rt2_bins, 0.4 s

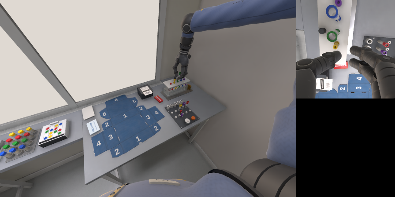R 804 -361 225, 0 0 -100, -94 -33 0, 17, tips 0 -20 177, 15 18 178, -15 19 178. Base. Camera 139 -18 667, 70 -10 -71, -14 -99 0

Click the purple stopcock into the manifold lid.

0 72 133 104 126 134 152 228 128 128 128 128 128 128 128 128 128 128 128 128
